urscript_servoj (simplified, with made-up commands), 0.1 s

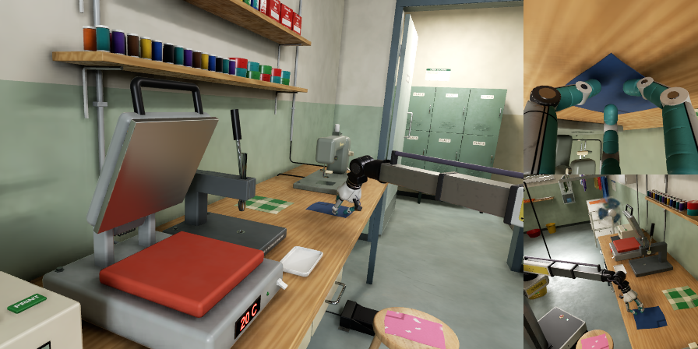R joints 78 165 192 -11 -59 -39, 199 -911 19, -6 -54 -84, 82 -51 27, 30, tips 0 -21 145, 19 14 146, -21 12 146. Torso joints 545. Camera 1003 280 435, -35 -92 -20, -94 34 5
servoj([1.3634, 0.165, 0.192, -0.1977, -1.0331, -0.6808])
rq_move(200)
set_thumb([0.000, -0.021, 0.145])
set_index([0.019, 0.014, 0.146])
set_middle([-0.021, 0.012, 0.146])
set_torso([0.545])

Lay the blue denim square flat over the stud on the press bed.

servoj([1.3596, 0.162, 0.189, -0.2135, -1.0083, -0.6699])
rq_move(195)
set_thumb([0.000, -0.025, 0.146])
set_index([0.022, 0.012, 0.147])
set_middle([-0.021, 0.013, 0.146])
